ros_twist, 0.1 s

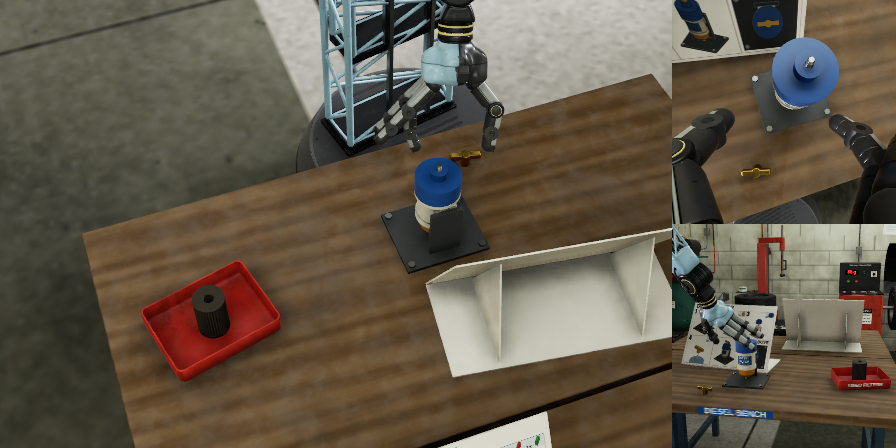R 594 -313 180, 44 -29 -85, -50 -86 4, 105, tips 0 -67 176, 30 124 158, 0 61 178, -30 124 158. Camera 1598 -1082 1571, -54 29 -79, 50 86 -3

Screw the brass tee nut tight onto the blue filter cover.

twist: {linear: {x: -0.060, y: 0.086, z: -0.061}, angular: {x: 0.23, y: 0.33, z: -0.04}}
gripper: {position: 0.104}
thumb: {thumb_x: 0.000, thumb_y: 0.012, thumb_z: -0.003}
index: {index_x: 0.000, index_y: 0.000, index_z: 0.000}
middle: {middle_x: 0.000, middle_y: 0.000, middle_z: 0.000}
ring: {ring_x: 0.000, ring_y: 0.000, ring_z: 0.000}
